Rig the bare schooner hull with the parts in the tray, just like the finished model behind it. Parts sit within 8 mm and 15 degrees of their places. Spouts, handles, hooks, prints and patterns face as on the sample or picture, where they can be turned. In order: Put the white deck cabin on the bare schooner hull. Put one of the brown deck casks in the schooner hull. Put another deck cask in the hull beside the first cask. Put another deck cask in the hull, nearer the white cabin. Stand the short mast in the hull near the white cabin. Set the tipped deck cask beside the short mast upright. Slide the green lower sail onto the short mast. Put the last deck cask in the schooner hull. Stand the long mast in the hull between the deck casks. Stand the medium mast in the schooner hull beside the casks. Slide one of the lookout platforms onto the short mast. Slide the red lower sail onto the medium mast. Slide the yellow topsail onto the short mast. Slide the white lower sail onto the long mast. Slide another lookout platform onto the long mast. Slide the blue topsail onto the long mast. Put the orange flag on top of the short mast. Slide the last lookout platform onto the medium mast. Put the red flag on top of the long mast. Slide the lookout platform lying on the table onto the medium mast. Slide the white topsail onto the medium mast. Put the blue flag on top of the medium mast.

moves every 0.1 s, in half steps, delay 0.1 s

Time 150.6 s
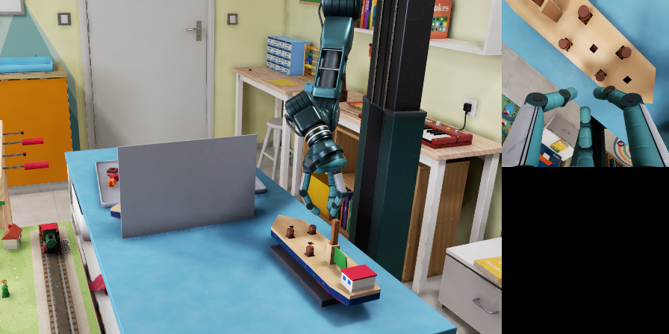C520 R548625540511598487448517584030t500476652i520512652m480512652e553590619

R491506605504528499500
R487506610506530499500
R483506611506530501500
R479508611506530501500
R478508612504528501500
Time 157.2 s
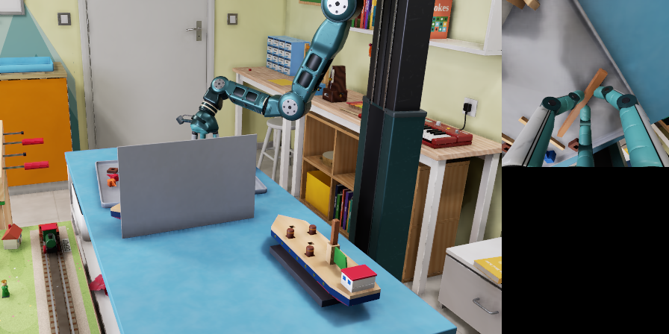C520 R465646689500600500576500565022t500489655i520512656m480512656e539595674

R490412457502492514500
R487410437504488520500
R486418423504486522500
R485422419506484521500
R485426417506484523500
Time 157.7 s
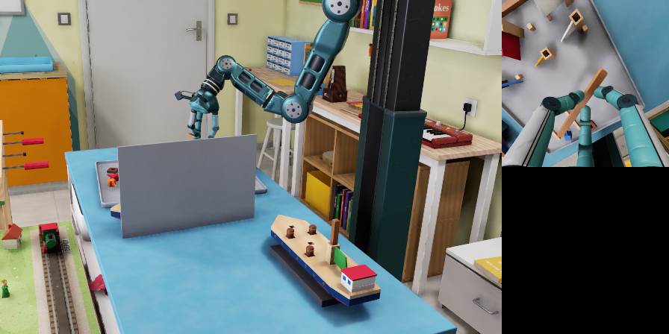C520 R462624675484599502569509572022t500489655i520512656m479512656e540597669

R487426415504486524500
R490428412502486524500
R492430410504486522500
R492432410504486522500
R492432410504486522500
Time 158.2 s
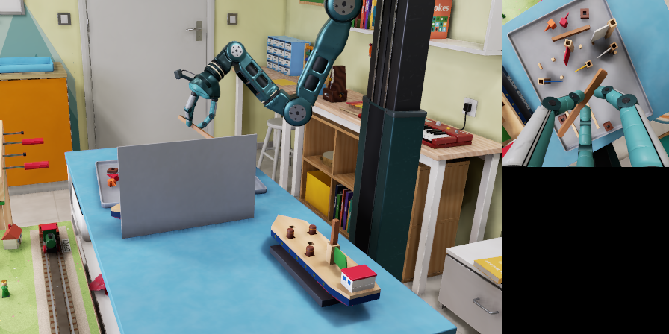C520 R459605653464593504556518581022t500489655i520512656m479512656e540597663

R494432410504486522500
R498434409504486522500
R504436408504486522500
R508436407504486524500
R512438406504486524500
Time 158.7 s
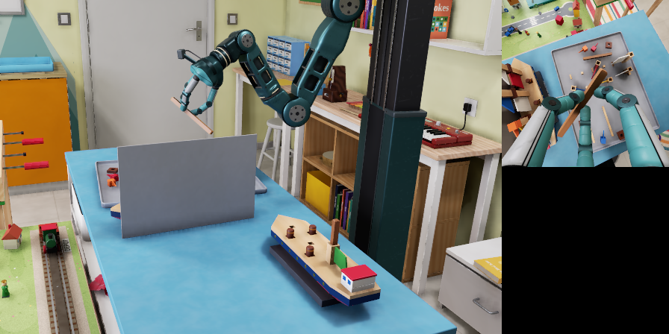C520 R457588629446584502541524588022t500489655i520512656m479512656e536595654

R515442406504486522500
R521444405504486522500
R525446404504486522500
R534450405504484524500
R539454403504484524500
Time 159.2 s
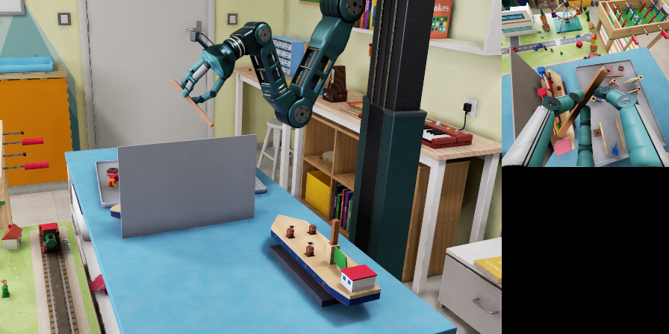C520 R462573604430572498525527593022t500489655i520512656m479512656e535593641

R546458404504486524500
R550462408504486522500
R557468408504486522500
R561472412504484524500
R568478413506484523500
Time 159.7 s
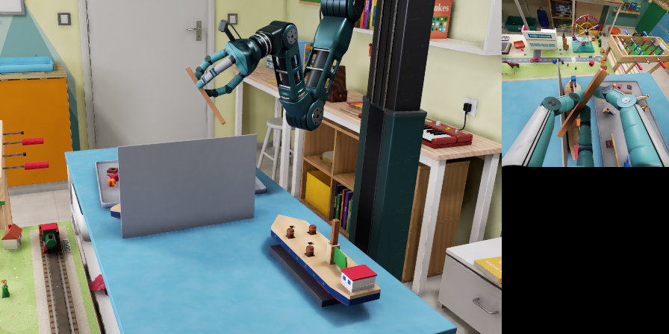C520 R474562580418556491507526596022t500489655i520512656m479512656e542592629

R574482415506484523500
R579488419504486524500
R581492422504484524500
R584496426504484524500
R585498428504484524500
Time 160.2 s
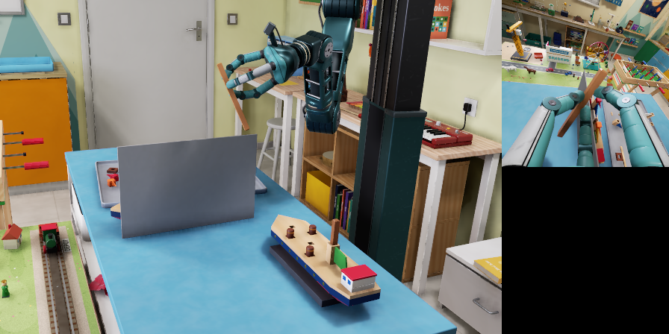C520 R494558558410539481489521597022t500489655i521512656m479512656e555592624

R587502429504486524500
R589504429504486524500
R589506431504484524500
R589510431506484523500
R590514433506484523500
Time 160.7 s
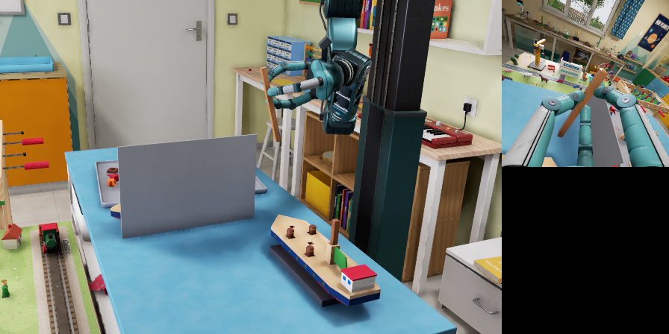C520 R517558539406520471473513595022t500489655i521512656m479512656e566593623

R588518435504484522500
R582528438504486522500
R574534446504488520500
R554540462502490514500
R531538478501492508500
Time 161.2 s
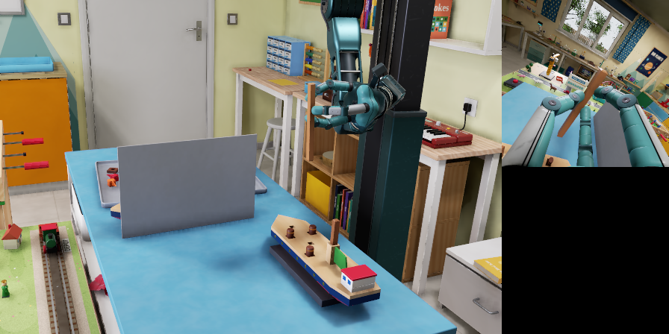C520 R538564523408503460460502592022t500489655i521512656m479512656e574592621

R511526492
hold
R500500500
R500500500
hold
R500506500e500508500
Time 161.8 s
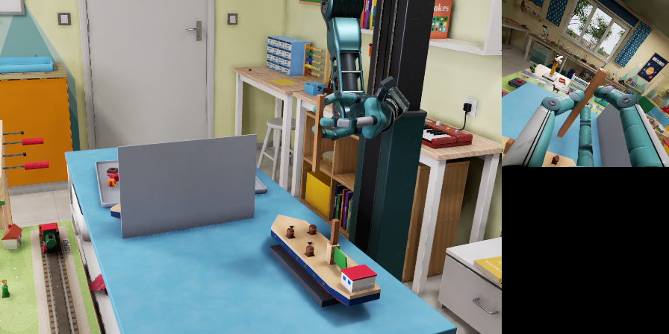C520 R540569522409502458458501591022t500489655i521512656m479512656e575592622

R500518500e500518500
R500532500e500532500
R500544500e500540502
R500556500e499546504
R500552500e500544502
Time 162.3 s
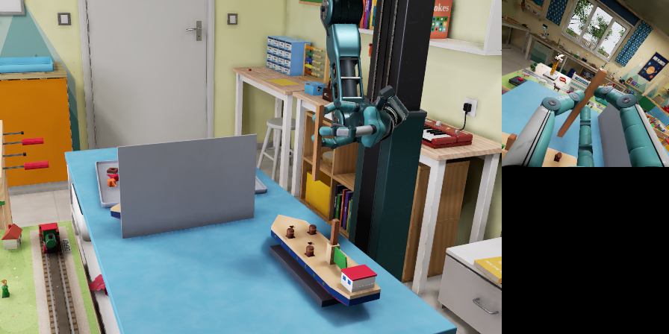C520 R540575522409502458458501591022t500489655i521512656m479512656e575598622

R500544502e500542500
R500540502e500542500
R500542500e500542500
R500540500e500542498
R498538500e500542498
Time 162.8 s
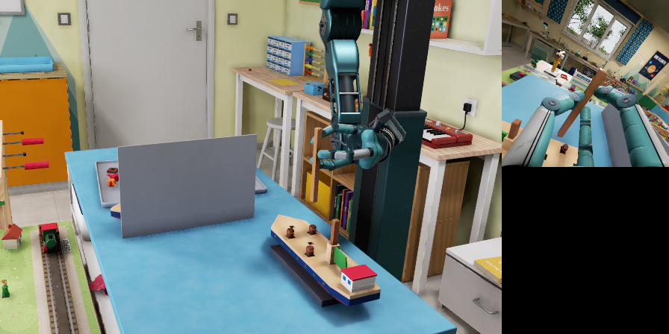C520 R540587522409502458458501591022t500489655i521512656m479512656e575609623

R498540500e500542498
R500542500e500542500
R500544500e500542500
R500540500e500542500
R500540500e500542498
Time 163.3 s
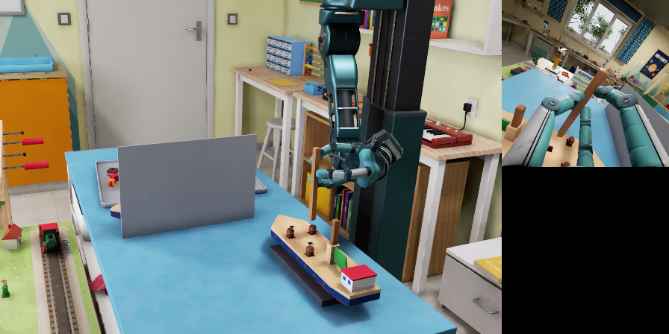C520 R540598522409502458458501591022t500489655i521512656m479512656e574620623

R500536500e502542498
R500530500e501540496
R500514500e501524496
hold
R500500502
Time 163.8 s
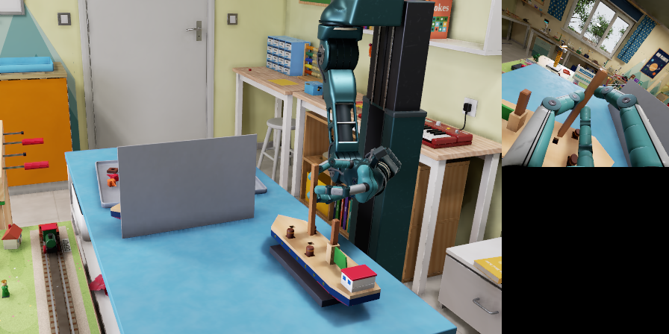C520 R540606521409502458458501591022t500489655i521512656m479512656e575630622

R500502502
hold
hold
R502510498502506500500
R503522495502514500500
